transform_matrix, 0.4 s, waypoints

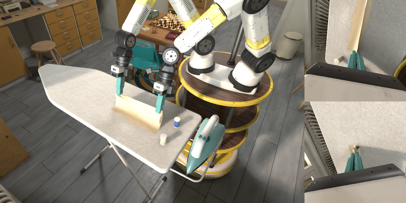R 588 -361 970, 32 1 -95, -95 -2 -32, 2. L 583 -123 970, 32 1 -95, -95 -2 -32, 2. Camera 1131 216 1609, -61 -42 -67, -57 82 0
right matrix: 0.023 -0.948 0.316 0.588 -1.000 -0.022 0.007 -0.361 0.001 -0.316 -0.949 0.970; gripper: 0.002
left matrix: 0.026 -0.948 0.318 0.583 -1.000 -0.024 0.012 -0.123 -0.003 -0.319 -0.948 0.970; gripper: 0.002

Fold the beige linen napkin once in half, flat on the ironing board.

right matrix: 0.023 -0.873 0.488 0.533 -1.000 -0.020 0.012 -0.363 -0.001 -0.488 -0.873 0.927; gripper: 0.005
left matrix: 0.023 -0.871 0.491 0.527 -1.000 -0.020 0.012 -0.125 0.000 -0.491 -0.871 0.927
